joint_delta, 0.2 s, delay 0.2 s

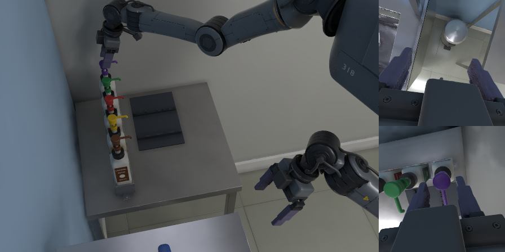R joints 27 36 64 44 -8 -74 -39, 375 -817 1055, 27 -12 -95, -39 -92 0, 46. L joints 12 19 -57 131 -1 -100 45, 350 -3 1184, 47 -15 -87, -30 -96 0, 94. Torso joints 688. Base. Camera 864 371 2243, -36 -51 -78, -81 58 0

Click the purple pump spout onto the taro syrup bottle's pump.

R435351578786460370503500 B500500500
